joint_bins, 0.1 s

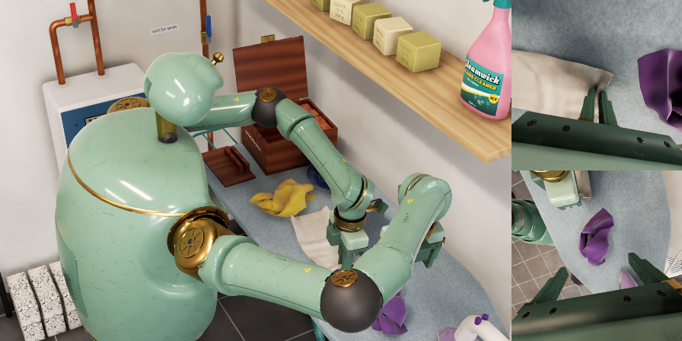R joints 142 67 -124 110 -96 99 -77, 452 -320 1029, 1 20 -98, 100 -9 -1, 110. L joints 109 -16 -108 70 131 -91 103, 440 -138 893, 0 4 -100, -13 -99 -4, 9. Torso joints 263. Base. Camera -233 -1173 2016, 33 75 -58, 91 -41 -1

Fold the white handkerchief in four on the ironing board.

128 128 128 128 128 128 128 255 128 129 128 129 128 128 128 12 128 128 128 128
